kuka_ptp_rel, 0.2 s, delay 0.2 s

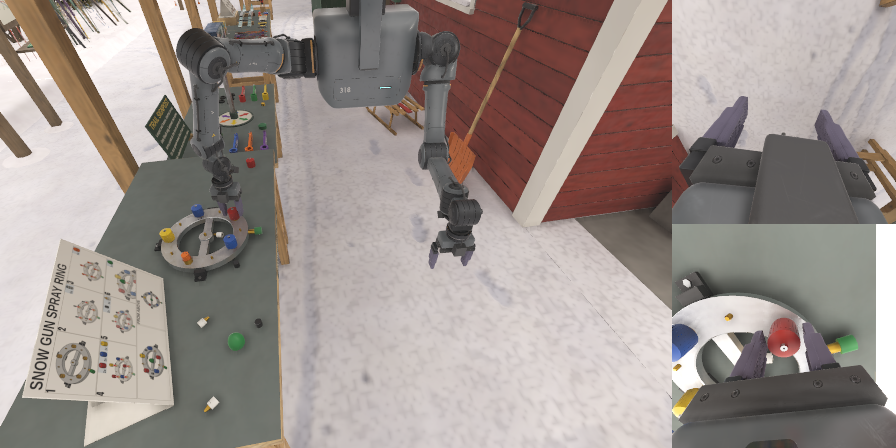R joints 114 30 143 117 23 -5 143, 237 -514 65, 0 0 -100, 11 99 0, 49. L joints 20 -1 -6 82 5 -102 1, 542 206 48, 0 0 -100, 0 -100 0, 94. Torso joints 530. Base. Camera 1157 -175 832, -73 4 -69, 8 100 -3

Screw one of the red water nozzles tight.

R: PTP_REL {A1 -3.45, A2 -4.30, A3 -2.53, A4 -0.08, A5 5.83, A6 -0.87, A7 -15.03}
L: PTP_REL {A1 0.07, A2 0.04, A3 0.02, A4 0.17, A5 -0.01, A6 -0.23, A7 -0.02}
SET_torso({t1 -1.5})
